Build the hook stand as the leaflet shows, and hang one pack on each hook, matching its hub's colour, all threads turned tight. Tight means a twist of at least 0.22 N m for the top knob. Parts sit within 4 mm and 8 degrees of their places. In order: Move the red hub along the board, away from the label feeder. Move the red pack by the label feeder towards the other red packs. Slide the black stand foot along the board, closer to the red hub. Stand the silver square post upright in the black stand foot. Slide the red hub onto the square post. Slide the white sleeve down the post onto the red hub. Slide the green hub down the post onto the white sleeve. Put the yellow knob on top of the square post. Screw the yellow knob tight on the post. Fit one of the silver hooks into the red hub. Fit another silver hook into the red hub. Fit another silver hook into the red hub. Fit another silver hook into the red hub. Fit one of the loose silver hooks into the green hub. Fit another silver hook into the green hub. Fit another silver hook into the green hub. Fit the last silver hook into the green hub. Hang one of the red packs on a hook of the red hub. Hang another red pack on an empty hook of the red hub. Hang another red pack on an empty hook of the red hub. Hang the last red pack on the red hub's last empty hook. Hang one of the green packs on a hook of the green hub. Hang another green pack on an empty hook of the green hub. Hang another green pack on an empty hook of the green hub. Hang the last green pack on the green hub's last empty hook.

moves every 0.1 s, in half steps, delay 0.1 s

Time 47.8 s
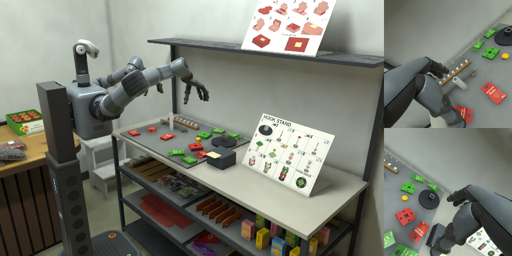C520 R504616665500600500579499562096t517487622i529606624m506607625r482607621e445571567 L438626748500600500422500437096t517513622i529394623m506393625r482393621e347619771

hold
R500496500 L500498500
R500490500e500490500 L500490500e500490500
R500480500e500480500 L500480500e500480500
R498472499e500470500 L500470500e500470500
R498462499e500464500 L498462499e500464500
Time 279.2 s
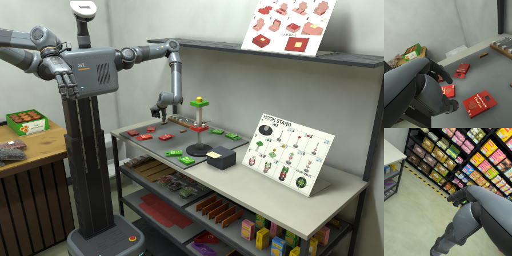C520 R386573538500600500567499426096t517487622i529606623m506607625r482607621e284528591 L447663727503596528580515442023t517481624i526427625m506456575r487460567e467557751

L432536574494426501500
L440534575495426496500
L447530575497426490500
L454528578500428487500
L463526580501428486500
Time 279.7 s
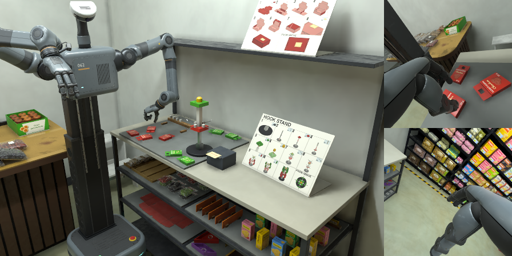C520 R386573539501600500567499426096t517487622i529606623m506607625r482607621e284528591 L430672746490597523599509505023t517481624i526427625m506456575r487460567e457547759

L472526581504428485500
L482524581506430485500
L491520583508430486500
L498518583510430487500
L508516583510430487500
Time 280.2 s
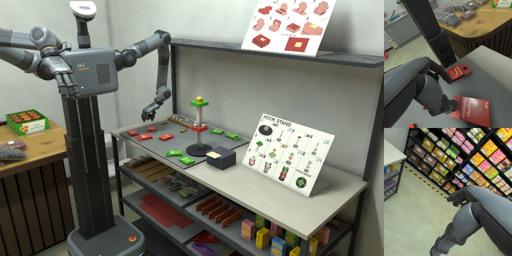C520 R386573539501600500567499426096t517487622i529606623m506607625r482607621e284528591 L426677768487597522575495566023t517481624i526427625m506456575r487460567e454545761

L516512582511430488500
L526510582510428490500
L536508582507428490500
L545506581506428492500
L552504578503428492500
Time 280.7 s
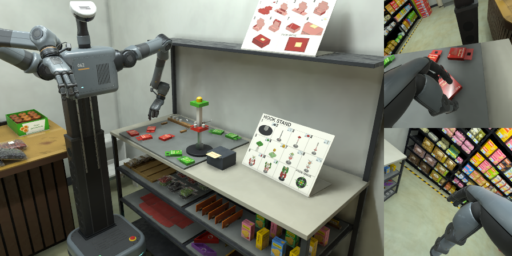C520 R386573538501600500567499426096t517487622i529606623m506607625r482607621e284528591 L433680791481596519518484597023t517481624i526427625m506456575r487460567e456554763

L558502576500428490500e493558520
L563500572497428488500e481554526
L566498572495428486500e479558524
L569498564495430484500
L573498557496430479500
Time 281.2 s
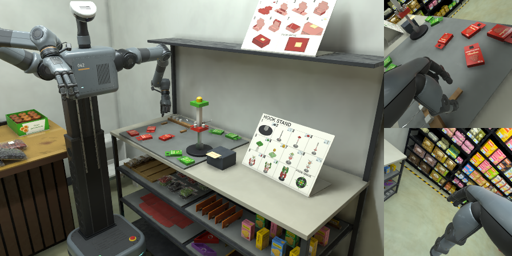C520 R385573539501600500567499426096t517487622i529606623m506607625r482607621e284528591 L450679810484599505453488587023t517480624i526427625m506456575r487460567e452570768

L571498548498430479500
L567500537500432477500
L548504523500444483500
L526506509501458488500
L513506500502476494500
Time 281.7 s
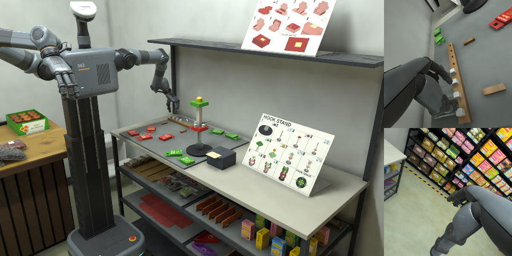C520 R386573539500600500567499426096t517487622i529606623m506607625r482607621e284528591 L464679820499600500413499550023t517481624i526427625m506456575r487460567e450574770

hold
hold
hold
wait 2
L503516500500502500500t500494500i499506500
L504530501500504500500
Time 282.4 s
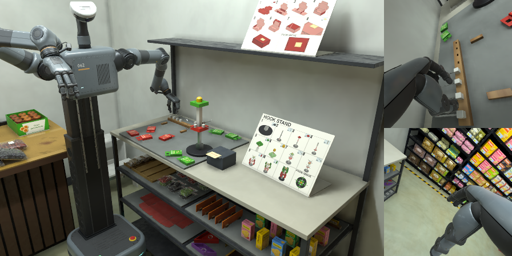C520 R386573539500600500567499426096t517487622i529606623m506607625r482607621e284528591 L465680820500600501412500547022t517480624i526427625m506456575r487460567e450574770

L503538500i499506500
L502538501502502501500t500495500i499507500
L500532500t500495500i499506500
L500524500i499507500
L500514500t500495500i499507500
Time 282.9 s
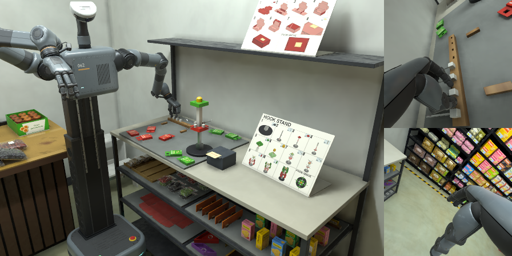C520 R386573539500600500567499426096t517487622i529606623m506607625r482607621e284528591 L466689820500600501413499549009t517472624i525437625m506456575r487460567e447582770

Lt500495500i499507500
Lt500495500i499507500
Lt500498499i499504498
Lt501493498i499509496m500500499r500500499
Lt502487495i499514493m500500497r500500497
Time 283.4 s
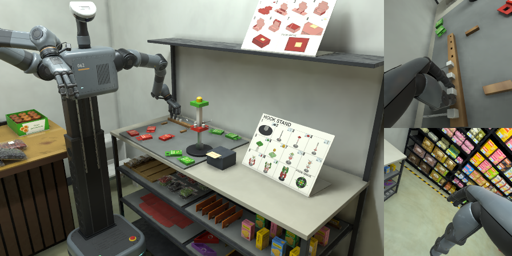C520 R385573538501600500567499426096t517487622i529606623m506607625r482607621e284528591 L466690819500600501413499549003t516469624i524443626m506456575r487460567e447583771

L499498502t502483495i498517493
L499484502m500500497r500500497e509488494
L500466500m500500497r500500497e516476495
L501448498m500500497r500500497
L506440492499500502500t504485495m500500497r500500497
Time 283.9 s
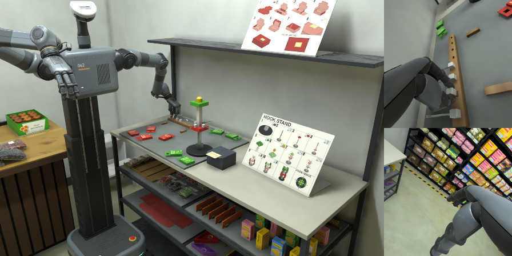C520 R386573539500600499567499426096t517487622i529606623m506607625r482607621e284528591 L466686819500600501413499549001t515467623i524444625m506456570r487460562e450577769

L523434472497496508500
L538434449494490515500m500500497r500499497
L549450424494490518500
L552472409494492518500
L553488402494494515500t505485495m500500497r500499498
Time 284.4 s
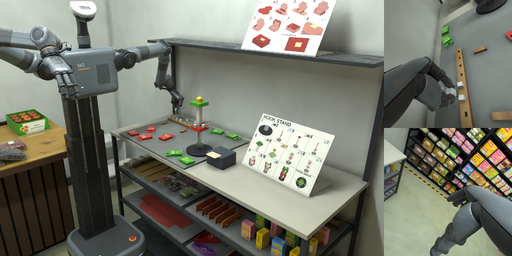C520 R386573539500600499567499426096t517487622i529606623m506607625r482607621e284528591 L474671807490599498410492544000t515467623i524444625m506456566r487459558e455553763

L550494403495496514500
L550498403496498512500
L549498404496498509500
L548496401497498508500
L548494401500498507500
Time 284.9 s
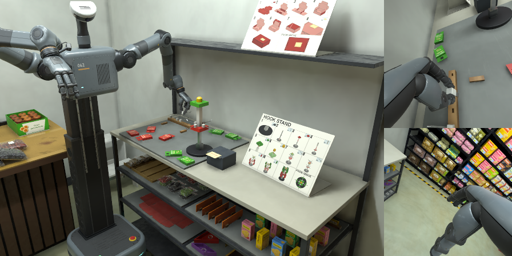C520 R386573539500600499567499426096t517487622i529606623m506607625r482607621e284528591 L487669780479598494410483541001t515467623i524444625m506456564r487458556e454542759

L548492401501500506500
L548488401499500504500
L547484403500500503500
L549480404504500501500
L549476407
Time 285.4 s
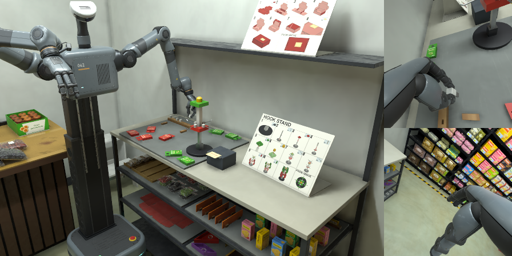C520 R386573539500600500567499426096t517487622i529606623m506607625r482607621e284528591 L500666754475597495411479540001t515467623i524444625m506456564r487458556e453536757

L549470407504500498500
L550462410505500496500
L548456411505500494500e489500512
L548450416506500492500e484506518
L545442419506502489500t506485496m500499499r500499500
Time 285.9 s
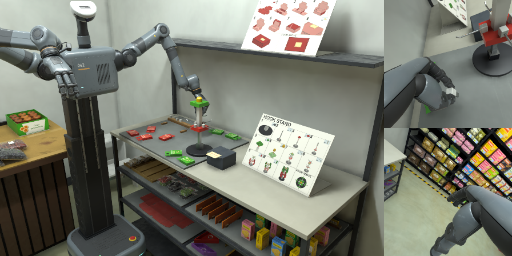C520 R386573538500600500567499426096t517487622i529606623m506607625r482607621e284528591 L514657729478598499410480539001t515467623i524444625m506456564r487458556e451535759

L544432428507502488500
L542424434507500488500
L535416439505500486500
L528412446505502484500
L520404453503502482500
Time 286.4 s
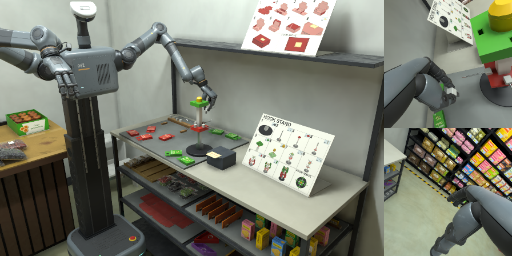C520 R386573538500600500567499426096t517487622i529606623m506607625r482607621e284528591 L525637711490599505408488538002t517467624i524444625m506455563r486457556e448532759

L508402459499502484500
L495408456495504486500
L485422454494508491500
L479450457492508497500
L479478467493506502500
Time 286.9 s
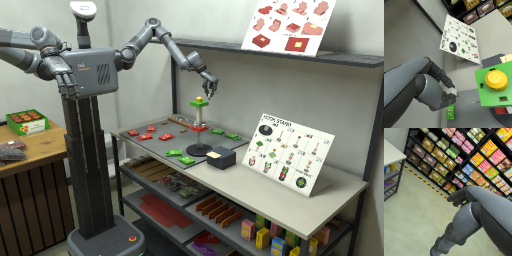C520 R385573539500600500567499426096t517487622i529606623m506607625r482607621e284528591 L526614699502600503409501542002t517467624i524444625m506455563r486457556e440526760

L487494480495504504500
hold
hold
hold
L486504489
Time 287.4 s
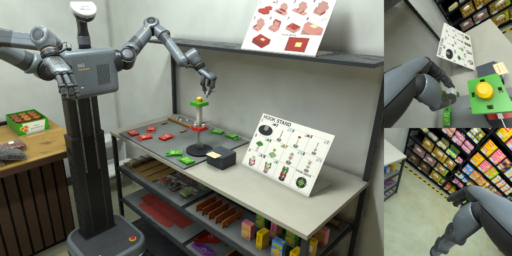C520 R386573539500600500567499426096t517487622i529606623m506607625r482607621e284528591 L523612695501600500410500544002t517467624i524444625m506455563r486457556e440526760

L472506477501502498500
L469506475504502498500
L474504478
L485504486
L495504496
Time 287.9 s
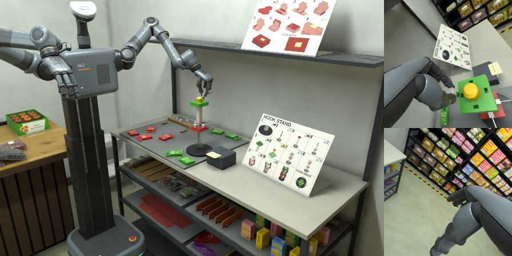C520 R386573538501600500567499426096t517487622i529606623m506607625r482607621e284528591 L517613690501600502411501545002t517467624i524444625m506455563r486457556e440526760

L499504502
L500504500
L500506500t503484495
L500508500
L500508500
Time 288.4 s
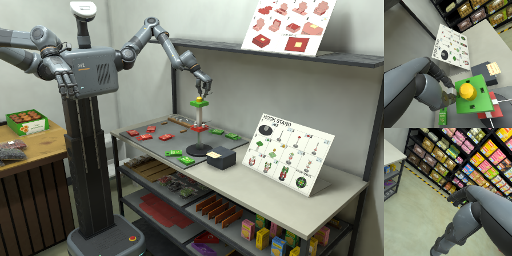C520 R386573539500600500567499426096t517487622i529606623m506607625r482607621e284528591 L517615690501600502411500545002t517467624i524444625m506455563r486457556e440527760

L500506500
L499504502
hold
hold
hold
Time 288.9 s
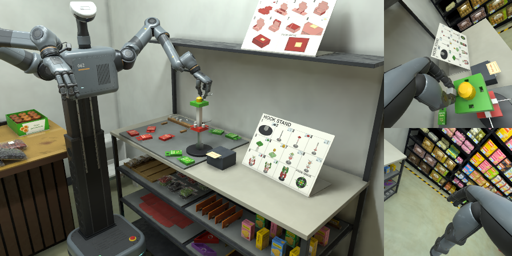C520 R386573539500600500567499426096t517487622i529606623m506607625r482607621e284528591 L517616690501600502411500545001t516467623i524444625m506455563r486457556e441527760

L500510500t502492498i499509497
L500520500t500501500i500501500
L500516500i500499500
L502508501t500502500i500499500
Lt500502500i500498500
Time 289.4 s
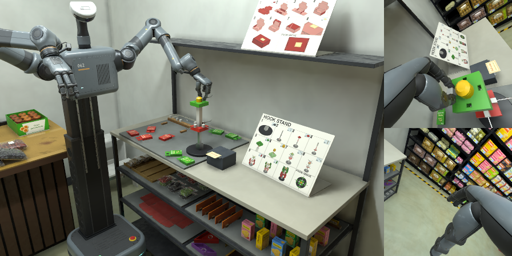C520 R386573538500600500567499426096t517487622i529606623m506607625r482607621e284528591 L517619690501600502411500545004t516469624i524442626m506455563r486457556e442528760

L500498500t500502500i500497500
L505484506t501507500i501489499m500501504r500501504
L515470514t501512500i502484499m500502507r500501505e486494505
L524470521t501509500i501488500m500501509r500501505
L530478527500498500500t500504500m500500507r500501505
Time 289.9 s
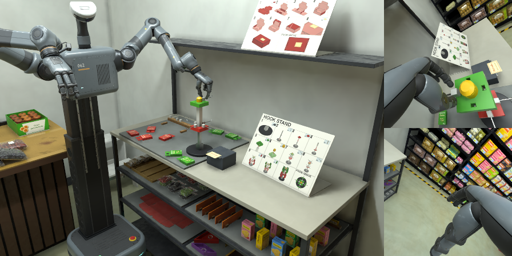C520 R386573538500600500567499426096t517487622i529606623m506607625r482607621e284528591 L519615692501600501411501545018t517478624i526430625m506457568r487458560e440527761

L533482532501494498500i500499500m500499505r500501505
L535482536503486500500r500501504
L531488553506464505500m500500502
L520498570510442510500
L508508583512432511500r500500501
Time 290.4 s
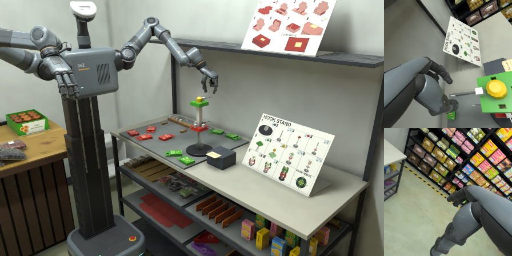C520 R386573538500600500567499426096t517487622i529606623m506607625r482607621e284528591 L527611704498600505404497527022t517480624i526427625m506456574r487460566e440526760

L497516595509430512500
L485524601508430509500
L476532602510432507500
L470536600509436504500
L466538599507440500500
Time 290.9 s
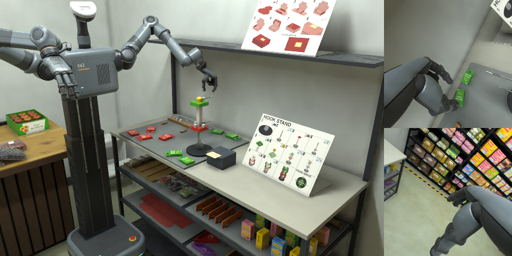C520 R386573539501600500567499426096t517487622i529606623m506607625r482607621e284528591 L524617730486599507408489463022t517480624i526427625m506456575r487459567e438524759

L462540594508444499500
L458544591510448497500
L454544588511450496500
L453546587511450496500
L451548586514452495500
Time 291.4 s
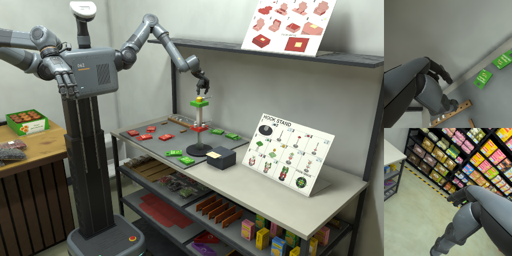C520 R386573538501600500567499426096t517487622i529606623m506607625r482607621e284528591 L513628755485599507437496422022t517480624i526427625m506456575r487459567e438522758

L448548583514454495500
L446548582515456496500
L446550579515456496500
L444552578516456499500
L444550578514456501500
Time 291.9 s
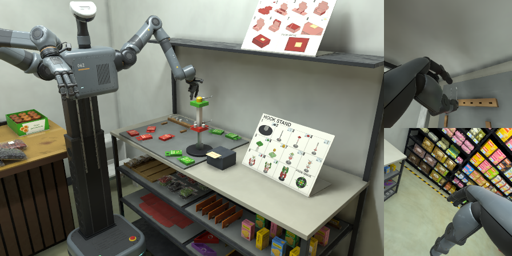C520 R386573538501600500567499426096t517487622i529606623m506607625r482607621e284528591 L498641777485598513475509404022t517480624i526427625m506456575r487459567e444526758

L443552577512456501500
L443552577512456501500
L441550576510456503500
L442550574506456505500
L440552575502452504500
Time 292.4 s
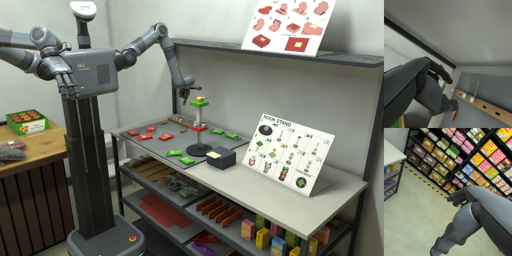C520 R386573538501600500567499426096t517487622i529606623m506607625r482607621e284528591 L482655798477596515516519403022t517480624i526427625m506456575r487459567e453537759

L440552575499450502500
L438552576497446500500
L438554576494442498500
L439554572492438494500
L445554564490436493500
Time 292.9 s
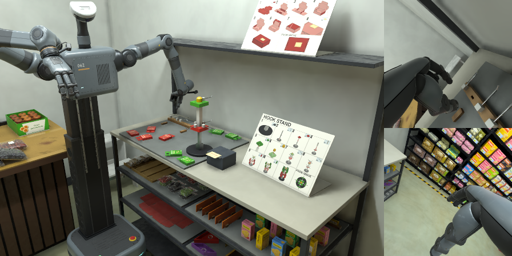C520 R386573538501600500567499426096t517487622i529606623m506607625r482607621e284528591 L465670818473596499562516423022t517480624i526427625m506456575r487459567e460556760

L462548544492442491500
L478536523495454494500e499586502
L491518508497474498500
L500506500498492499500
hold
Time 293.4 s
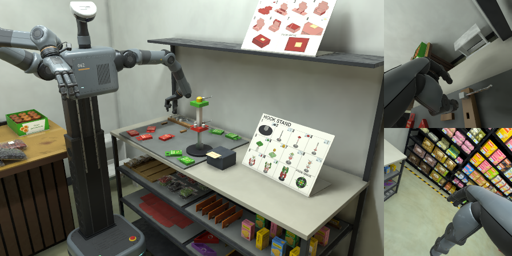C520 R386573539501600499567499426096t517487622i529606623m506607625r482607621e284528591 L458680826482597484587508452022t517480624i526427625m506456575r487459567e460574760

hold
L500514500t500496500i500503500
L500530500t500494500i499505500e489524504
L498536499e486530509
L499534502t500495500i499505500e485530506
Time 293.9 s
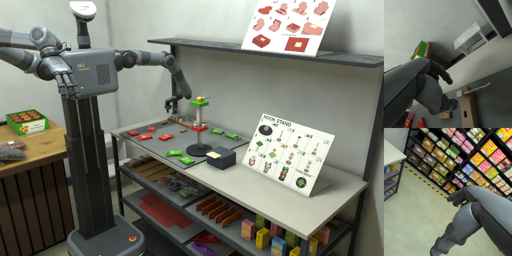C520 R386573538500600500567499426096t517487622i529606623m506607625r482607621e284527591 L458684826482597484587509452016t517476624i526430625m506456575r487459567e458579761

L500532500t500495500i499505500e488532503
L500524500501500498500i499505500e490524503
L500512500t500495500i499505500
L500504500t500495500i499505500
Lt501495500i500505500
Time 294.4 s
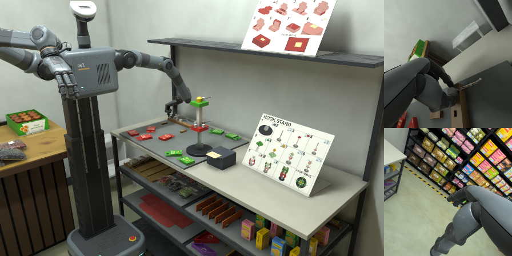C520 R386573538501600500567499426096t517487622i529606623m506607625r482607621e284528591 L458690826482597484587508452007t516470624i525437625m506456575r487459567e456584762

Lt501494500i500506500
Lt501494500i500506500
Lt501495498i500504498
L498500499t502489496i499510496m500500497r500500497
L498486499t503484494i499515493
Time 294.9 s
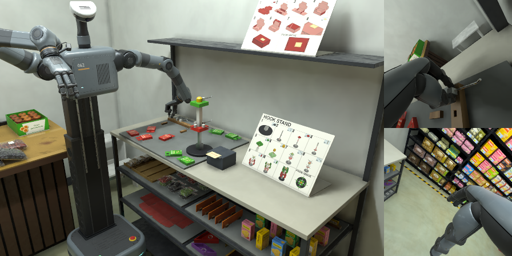C520 R386573538500600500567499426096t517487622i529606623m506607625r482607621e284528591 L458690826482597484587508452001t516467624i525441625m506456575r487459567e456584762

L502468501500502500500t502486496i499513495m500500497r500500497
L506460499498514496500t502492498i500508497m500500497r500500497
L511460496496530492500t502494498i499507497m500500497r500500497
L522458491494548485500t503493498m500500497r500500497
L536460485492560481500t503491498i499509497m500500497r500500497
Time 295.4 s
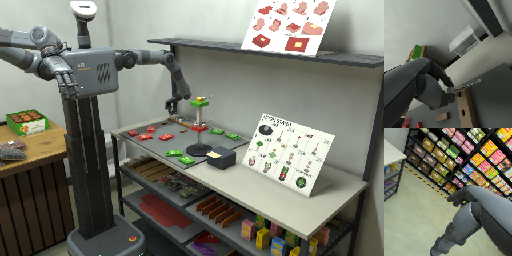C520 R386573539500600499567499426096t517487622i529606623m506607625r482607621e284528591 L460681826484598485579504439000t515466623i525441625m506456570r487459562e459566762

L552462477487566480500t503489497i499511496m500500497
L561466471486568482500t503488496i499512495m500500497r500499497
L569466464486566482500t503487496i499514495m500500497
L575466459485566484500t503485495i499515494r500499498
L579464454485568484500m500499498r500499499
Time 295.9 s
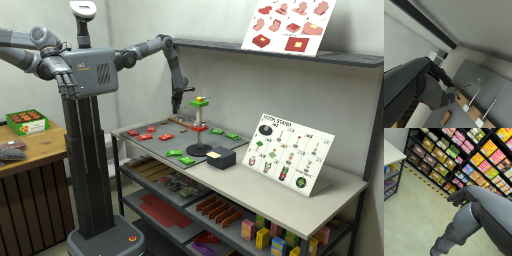C520 R386573539500600499567499426096t517487622i529606623m506607625r482607621e284528591 L476671818490598481528485405000t516465623i525442625m506456565r487458558e456546760

L583466449486568485500r500499499
L582466444488566486500
L581466438490564487500
L579466434491564488500
L576468432493562490500
